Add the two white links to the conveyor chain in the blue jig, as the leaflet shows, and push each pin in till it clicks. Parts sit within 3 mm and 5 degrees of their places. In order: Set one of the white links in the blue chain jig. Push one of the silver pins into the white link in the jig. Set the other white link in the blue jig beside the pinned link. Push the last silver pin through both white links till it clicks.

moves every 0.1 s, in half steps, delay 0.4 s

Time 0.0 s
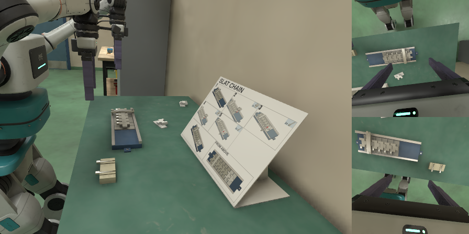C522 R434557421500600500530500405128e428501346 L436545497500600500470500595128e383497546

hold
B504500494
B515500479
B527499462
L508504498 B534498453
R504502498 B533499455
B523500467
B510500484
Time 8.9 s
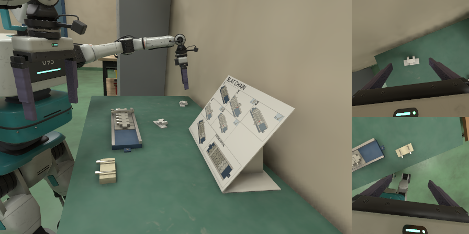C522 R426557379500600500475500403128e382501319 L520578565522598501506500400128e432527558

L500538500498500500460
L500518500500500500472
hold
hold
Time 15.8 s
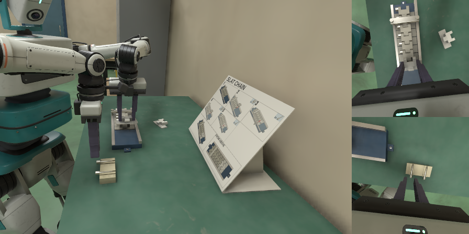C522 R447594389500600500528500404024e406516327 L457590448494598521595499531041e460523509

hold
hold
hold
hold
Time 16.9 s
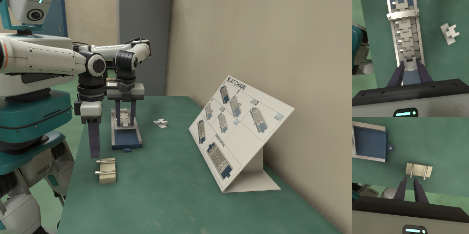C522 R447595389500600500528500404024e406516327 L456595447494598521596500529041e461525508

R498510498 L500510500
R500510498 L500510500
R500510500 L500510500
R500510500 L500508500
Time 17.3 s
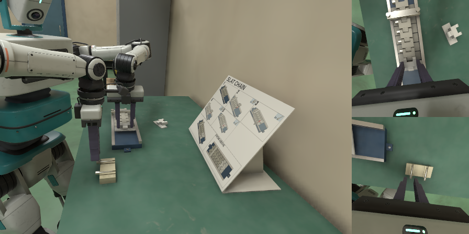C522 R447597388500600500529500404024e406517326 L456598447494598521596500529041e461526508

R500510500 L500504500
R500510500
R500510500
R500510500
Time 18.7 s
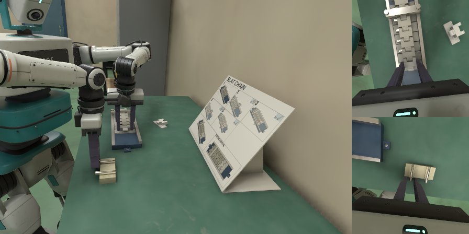C522 R447603388500600500529500404024e407520326 L456600447494598521596500529041e461528508

hold
hold
hold
R500488502 L500488500
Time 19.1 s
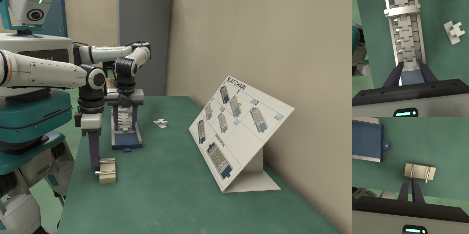C522 R447603388500600500529500404010e407520326 L456600447494598521596500529056e461528508

R500468504 L500466500
R495458518e500474510 L506452506500494500500
R488466543e513472523 L515452515500484500500
R483480571e532478542 L523466525498468498500
R481492593e545484560 L527482529494452498500
R477500603e549488570 L532494530494442496500
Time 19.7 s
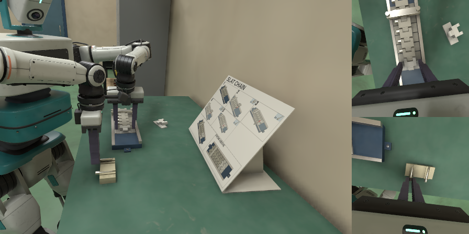C522 R447599389500600500529500404010e407519326 L456597447494598521596500529056e461526509

R475502605e546486576 L536500534496440496500
R475502605 L538500536496440494500
R475502605 L540500538496438494500
R475502603 L542500538496438494500
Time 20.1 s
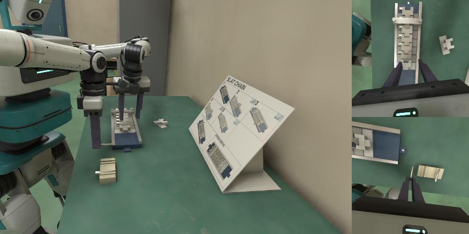C522 R443594403500600499529499404010e413514336 L460589452490598516586500550056e459523516

R477502599 L542500538498440494500e480498543
R484508581 L540500538498440492500e478494541
R494522550 L540498538500440492500
R505526526 L542498538500440492500
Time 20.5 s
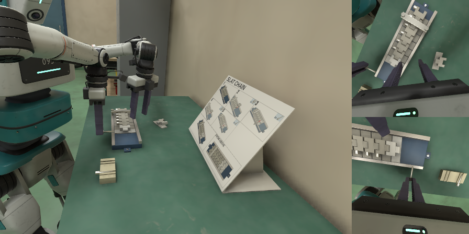C522 R437595429500600499528499404010e425511360 L470589461488599506548500588056e455525530

R515520511 L542500540500440492500
R512510503 L540500540502440494500
R506504502 L538500536504440494500
L534506530504446494500
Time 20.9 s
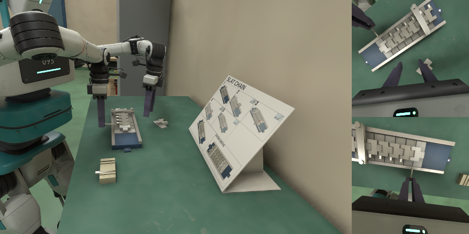C522 R433597444500600499528499404010e428512372 L478589469492600501509500600056e451524536

L527514527502458494500
L521524521502472496500
L511534513e498506504
L506528506
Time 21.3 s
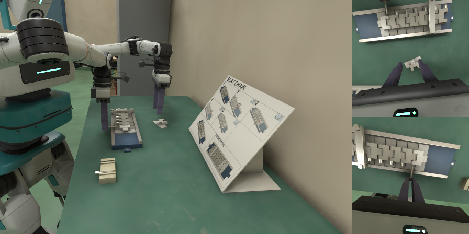C522 R436600446500600500529500404010e428514373 L487589478497600499462500593056e448525541

L502512502
hold
hold
hold
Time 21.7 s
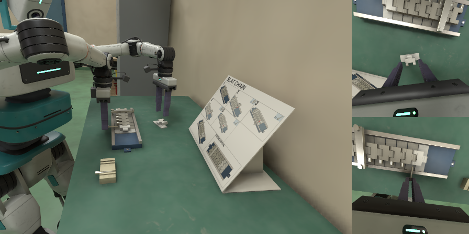C522 R436600446500600500529500404010e428514373 L491594482499600500442500582056e447527543

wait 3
R504500502
R508500502
R508500504 L500504500
R508500504 L500508498
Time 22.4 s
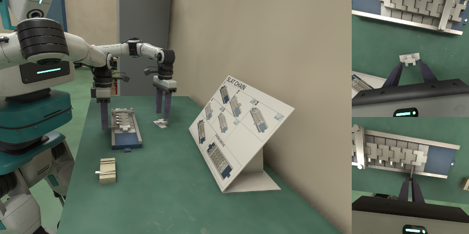C522 R436600446500600500529500404010e428514373 L491596483500600500443500582056e447527543

R510500504 L500510498
R512500501 L500512500
R510500502 L500512500
R510500504 L500510500
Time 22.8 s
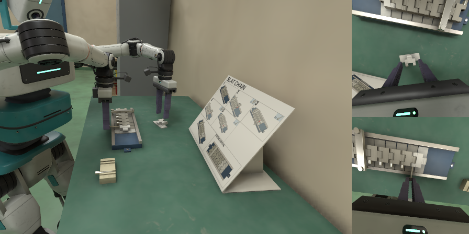C522 R438600446500600500528500404010e429515374 L491596482500600500443500582056e447527543

R510500504 L500510498
R510500504 L500512498
R510500504 L500512500
R512500503 L500510500
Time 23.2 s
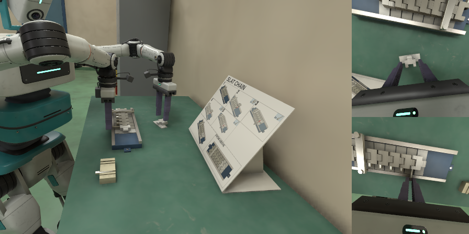C522 R440600447500600500528500404010e429515374 L491599482500600500443500582056e447528543

R516500505502500498500 L500512500
R514500505 L500512500
R514498503 L500510500
R516498505 L500512500
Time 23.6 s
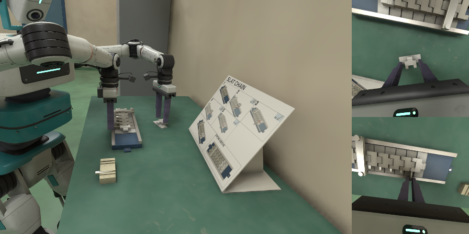C522 R441600447499600500529500404010e429516375 L491601482500600500443500582056e448529543

R520500505 L502512500
R522500507 L502512502
R522500507 L502510502
R520500505
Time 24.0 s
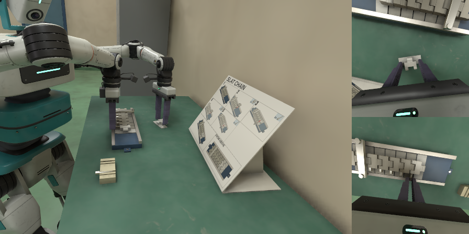C522 R443600448499600500529500404010e429517376 L491604482500600500443500582056e448530543

R520500505
R520498505
R520498505
R522500507
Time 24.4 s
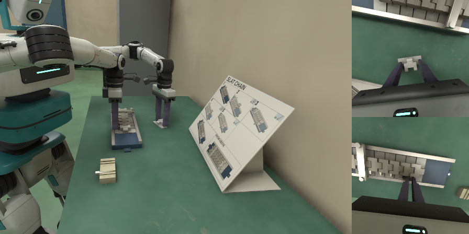C522 R445600449499600500529500404010e430517377 L491606482500600500443500582056e448531543

R502500500500500498500
R502500500502500496500
hold
hold
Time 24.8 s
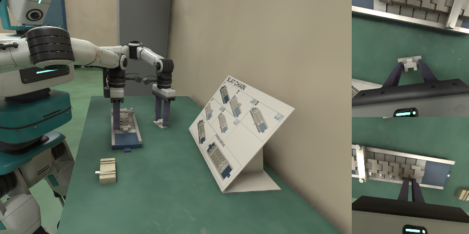C522 R446600449498600499529500404010e430518378 L491605482500600500443500582056e448531543

hold
hold
R502498502500500498514 L500500500500500500460
L500500500500500500460
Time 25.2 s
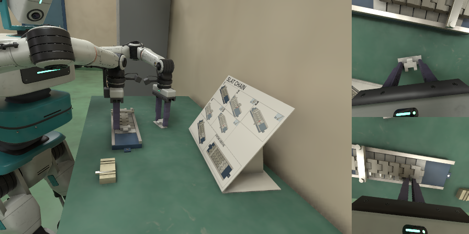C522 R446600449499600500529500404010e430518377 L491606482500600500443500582056e448531543

R502498502502500498500 L500500500500500500460
hold
R502500500
L500500500500500500490
R500496500 L500498500500500500490
R496478498 L500478500500500500490
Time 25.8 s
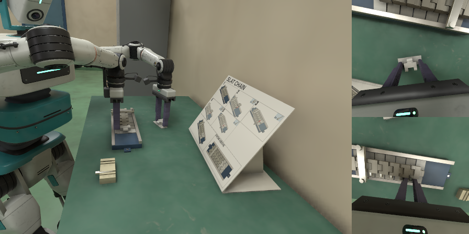C522 R447600449500600500529500404024e430518377 L491606482500600500443500582056e448531543

R494460494 L500454498
R495454474 L494438492
R500456450 L487432483500496500500
R504472426 L479448471500478500500
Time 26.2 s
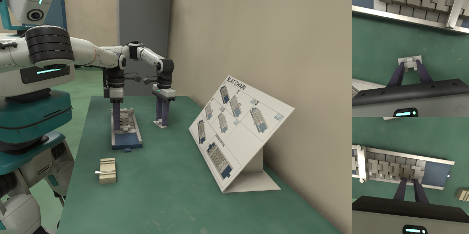C522 R447600449500600500529500404024e430518377 L491605482500600500443500582041e448531543

R503492406 L468472460500460502500
R505500400e474498413 L459490444500448502500
R507500398e468498417 L449498432500440500500
R507498398 L444500427500438500500e518478459
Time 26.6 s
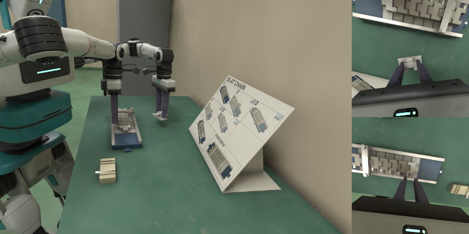C522 R446590443501600501529500404024e428513370 L490593480500600500442500581041e447527542

R505498398 L444500425500440500500e520478453
R505500400 L442502425498438502500e520480449
R507500400 L442502427498438500500
R507500400 L444500427498438500500
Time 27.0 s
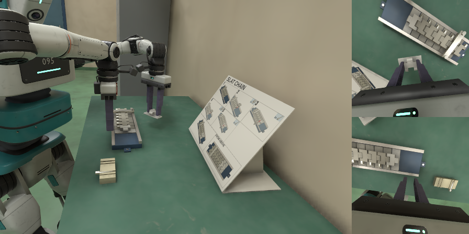C522 R448589422500600501529501404024e422512351 L481589468500600500416500554041e450523537

R505500400 L446500429498440500500
R505504406 L459506444500452500500
R504510420 L472514465500468502500
R504522450e477510479 L485524483498482502500
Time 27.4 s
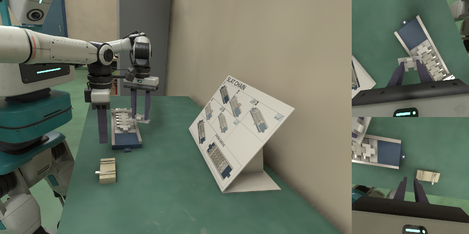C522 R449589399500600501529501404024e412515333 L468590452500600500400500510041e455518525

R503530478 L494530492
R502518494 L498520496
R500506500
hold
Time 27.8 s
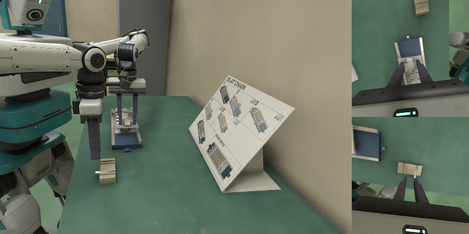C522 R450590378500600501529501404024e401519321 L459591439500600501404500474041e458516514

hold
hold
hold
hold
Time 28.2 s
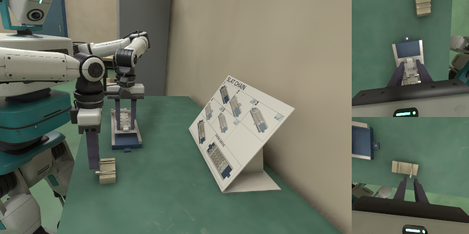C522 R451594375500600501529501404024e400520320 L458595438500600500404500471041e458517512

R500502500 L500502502
R500506500 L500504506
R498510498 L500508506
R498510498 L500510504500502498500
R500510500500502500500 L500510504
R500510500 L500510502500500500500
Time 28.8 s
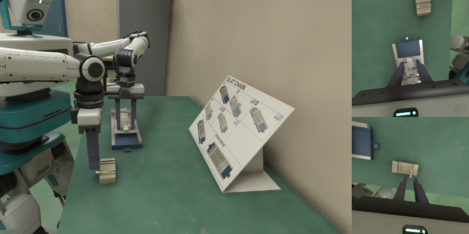C522 R451594376500600500529500404024e400520320 L458595438500600500404500471041e458518513

R500510500498500502500 L500510500
R500510500 L500510498
R500510500500500500500 L500510500
R500510500 L500512500
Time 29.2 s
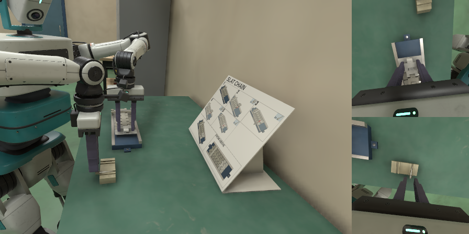C522 R451597375500600500528500404024e400521320 L458598439500600500404500472041e458519514

R498510500 L500508500
R498510500
R500510500
R500510500
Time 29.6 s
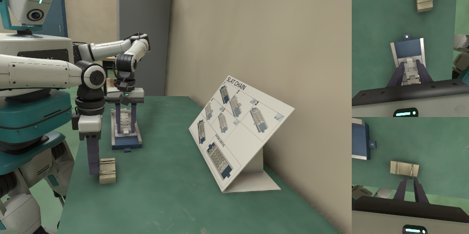C522 R451599375500600500528500404024e401522320 L458600439500600500404500472041e459520513

R500508500
R500508500
R500508500
hold
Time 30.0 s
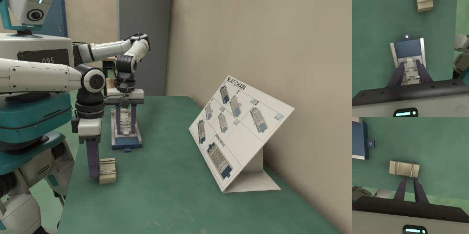C522 R450601375500600500528500404024e401523320 L458601439500600500404500472041e459520513

hold
hold
R500500500500500500476 L500502500500500500515
hold
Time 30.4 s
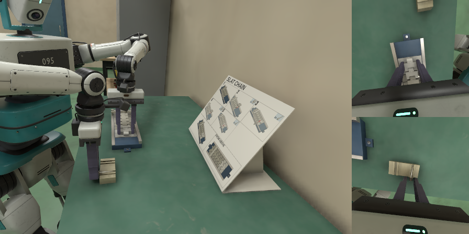C522 R450603375500600500528500404024e401524320 L458601439500600500404500472041e459520513

hold
hold
hold
hold
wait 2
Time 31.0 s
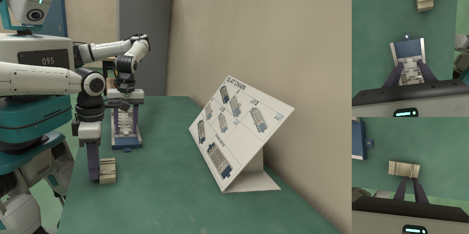C522 R450603375500600500528500404024e401524320 L458601439500600500404500472056e459520513

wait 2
R500488500 L500488500
R500468502 L500468500e494480498
R497460514 L504448506e488468507
R492464534 L511434515e485468519
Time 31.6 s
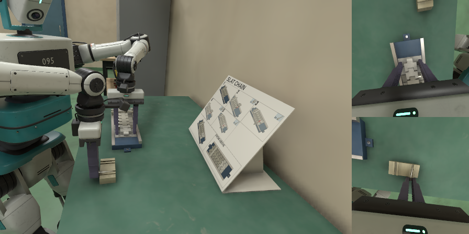C522 R450603375500600500528500404010e401524320 L458601439500600500404500472056e459520513

R487476561 L524436533e484478533
R480490585e540478542 L537448552
R477500595e547480552 L545458568
R477502599 L552464576
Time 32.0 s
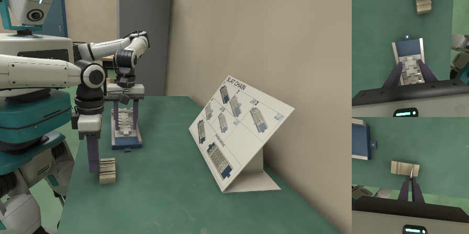C522 R450597377500600500528500404010e401522320 L459594440500600500404500472056e458516514

R477502599 L552466576502500500500
R477502599 L550468574
R477502597 L543472562
R477502597e540490580 L532478546
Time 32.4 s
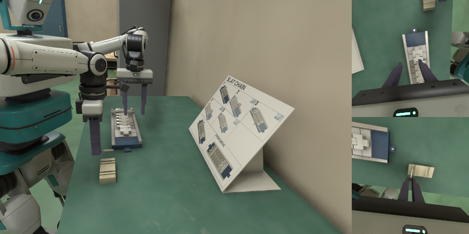C522 R446594394500600499528499404010e409517329 L466582451500600499404500472056e453513525

R477502595e534488580 L519488527
R478502589e528492577 L509496512
R485508569
R496522540
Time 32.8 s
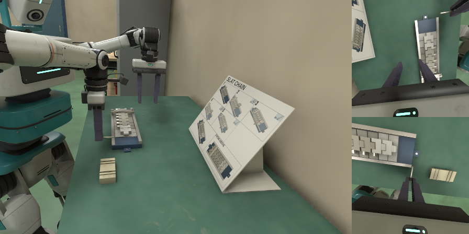C522 R440595416500600499528499404010e420515345 L477575466500600500404500472056e448515536

R507526520
R514520509
R512510503
hold
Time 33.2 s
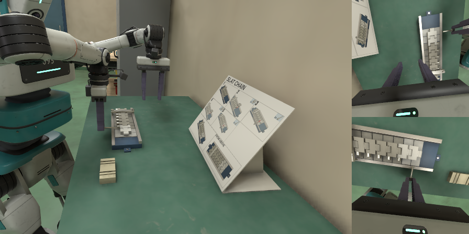C522 R436596436499600499528499404010e427515364 L479573470500600500404500472056e447515538

R502500500
hold
hold
hold
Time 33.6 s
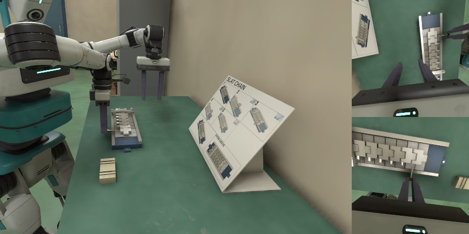C522 R438600438499600500528500404010e428517365 L479573470500600500404500472056e447515537

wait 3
R502500502
R504500502
R508500502
R510500504
R510500504
R510500504
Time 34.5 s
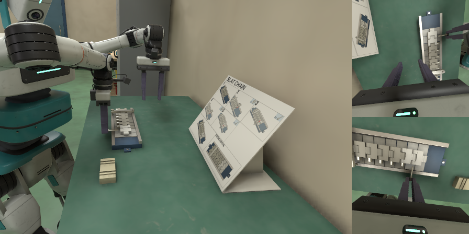C522 R438600438500600500528500404010e428517365 L479573470500600500404500472056e447515537

R510500502500500498500
R512500501
R512500503
R510500504
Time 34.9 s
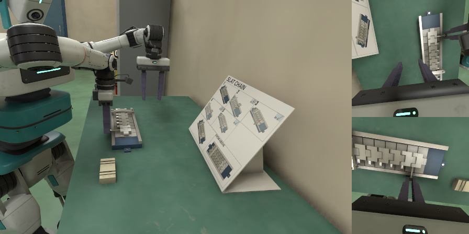C522 R440600438499600500528500404010e428517366 L479573470500600500404500472056e447515537

R510500504
R510500504
R512500503
R516500503
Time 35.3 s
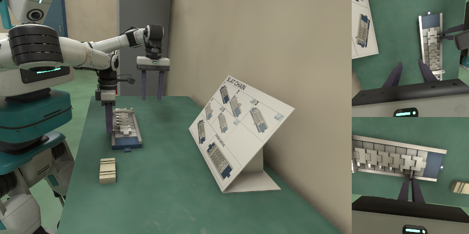C522 R443600439500600500528500404010e429517367 L479573470500600500404500472056e447515537

R516500503
R514498503
R516500505
R520500505
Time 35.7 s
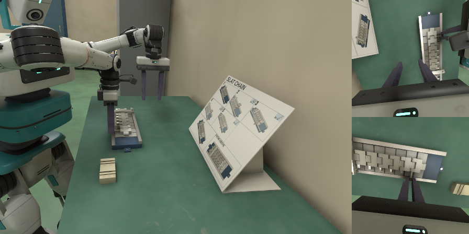C522 R445600440500600500528500404010e429518368 L479573470500600500404500472056e447515537

R522500507
R524500507
R522500505
R520498505
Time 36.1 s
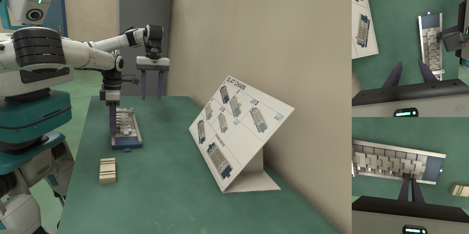C522 R446600440499600499528500404010e429519369 L479573470500600500404500472056e447515537

R520498505
R520500505
R522500507
R502502500500500500500
